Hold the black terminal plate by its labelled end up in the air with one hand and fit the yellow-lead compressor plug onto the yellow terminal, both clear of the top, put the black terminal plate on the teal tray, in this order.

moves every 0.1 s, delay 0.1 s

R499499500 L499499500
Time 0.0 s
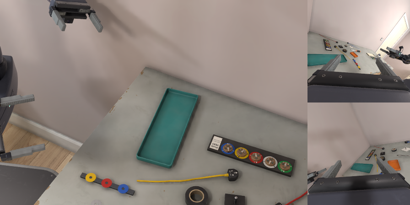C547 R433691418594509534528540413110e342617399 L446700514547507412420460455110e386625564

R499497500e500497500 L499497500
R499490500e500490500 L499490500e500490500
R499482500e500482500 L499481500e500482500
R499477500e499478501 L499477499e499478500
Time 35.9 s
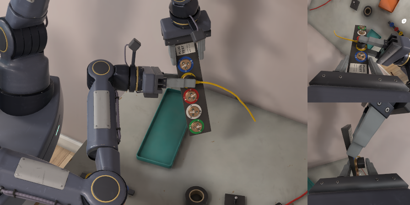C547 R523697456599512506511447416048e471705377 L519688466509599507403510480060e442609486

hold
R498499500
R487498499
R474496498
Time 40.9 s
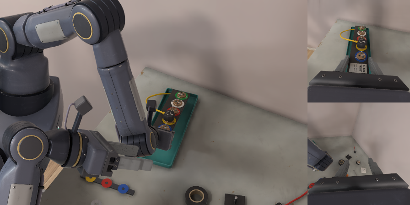C547 R493678383585548521543457421060e427705317 L503752458525566571594500467060e468644447

L498522497503500499505
L499518501501500499500
R499499502 L499515501
L499509499
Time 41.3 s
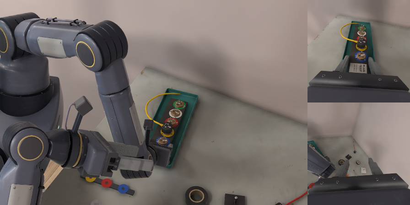C547 R493678383585548521543457421060e427704317 L502762456526561575595500468060e469655440

hold
L499500500498500501500
hold
L499500501498500501500
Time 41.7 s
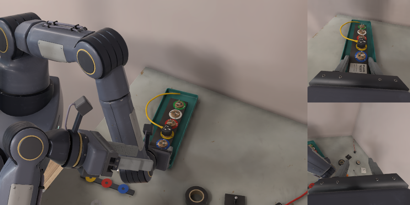C547 R493678383585548521543457421060e427705317 L502765455526560576595500468060e469658438

hold
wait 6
L499499501500500500510
hold
hold
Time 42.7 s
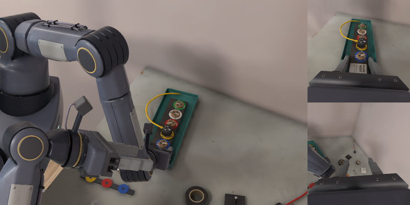C547 R493678383585548521543457421060e427705317 L502765455526561575595500467060e469657439

hold
hold
hold
L498495498
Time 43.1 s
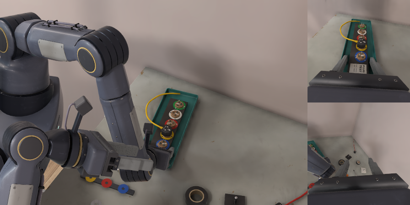C547 R493678383585548521543457421060e427705317 L502765455526561575595500467070e469657439

L496486492
L495477486499500500504
L494469483
L493464484500500500506
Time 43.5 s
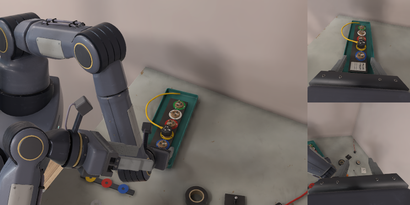C547 R493678383585548521543457421060e427705317 L501760452526562574595500467074e468654439

L493459482
L493457482500500500505
L493457482
L494467487
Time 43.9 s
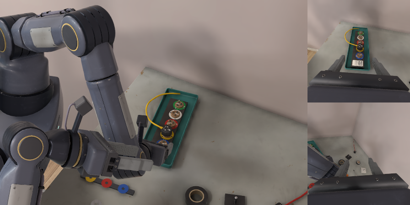C547 R493678383585548521543457421060e427705317 L498743444526562574594500467085e462643441

L497483494
hold
hold
hold
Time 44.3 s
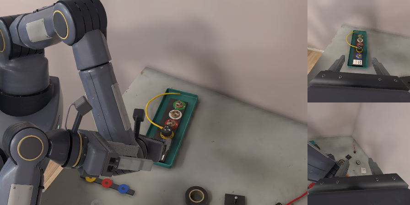C547 R493678383585548521543457421060e427705317 L497735440526562574594500467085e459638442

hold
hold
hold
hold
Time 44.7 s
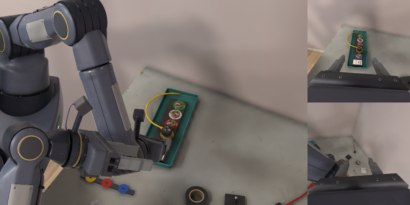C547 R493678383585548521543457421060e427705317 L497735440526562574594500467085e459638442

hold
hold
hold
hold
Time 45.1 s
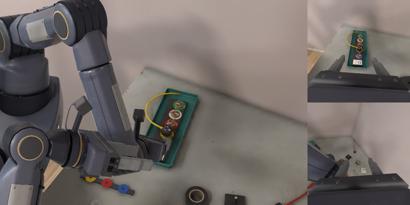C547 R493678383585548521543457421060e427705317 L497735440526562574594500467085e459638442

done
